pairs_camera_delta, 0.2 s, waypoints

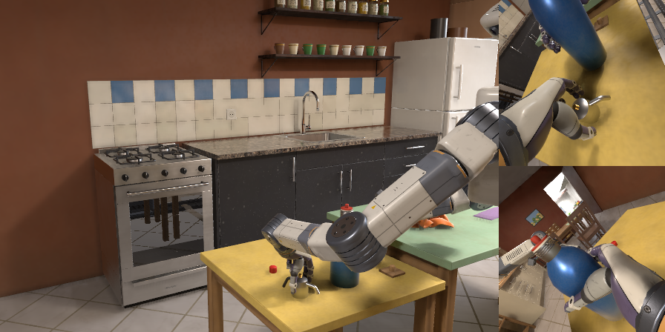R 298 233 1374, -35 39 -85, -93 -6 36, 96, tips 15 -12 123, 21 106 124, 3 107 126, -13 107 122, -28 104 102. L 152 350 1315, 1 98 20, -55 17 -82, 72, tips 15 -3 124, 24 -90 125, 6 -91 125, -10 -40 66, -21 -39 60. Base. Camera 641, -1 -98 -20

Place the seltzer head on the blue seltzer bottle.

R: position x=+1 y=+0 z=+0 thumb thumb_x=+0 thumb_y=+4 thumb_z=+1 index index_x=+0 index_y=-1 index_z=+0 middle middle_x=+1 middle_y=-2 middle_z=-1 ring ring_x=+0 ring_y=-3 ring_z=+0 little little_x=+0 little_y=-1 little_z=+1 | L: position x=+0 y=-1 z=+0 rotation rx=+0.0 ry=+0.0 rz=+0.1 grip=-2 thumb thumb_x=+0 thumb_y=-3 thumb_z=+0 index index_x=+0 index_y=+3 index_z=+0 middle middle_x=+0 middle_y=+2 middle_z=+0 ring ring_x=+0 ring_y=+0 ring_z=+0 little little_x=+1 little_y=+1 little_z=+0 | base forward=+0 left=+0 turn_left=+0.0
